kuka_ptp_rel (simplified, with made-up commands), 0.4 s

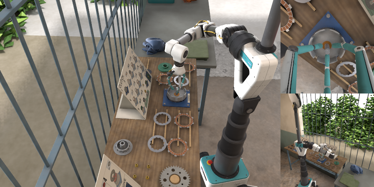R joints -1 68 -8 132 -114 97 -46, 296 -300 82, 3 -1 -100, -3 -100 0, 33, tips 0 -22 199, 20 11 199, -20 11 199. Torso joints 461. Base. Camera 683 931 1257, -9 -72 -68, -98 17 -5

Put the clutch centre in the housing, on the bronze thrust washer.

PTP_REL {A1 18.74, A2 -6.25, A3 -12.52, A4 -3.32, A5 0.72, A6 7.79, A7 3.35}
GRIP(33.7)
SET_middle({middle_x -0.9, middle_y -0.1, middle_z -0.1})
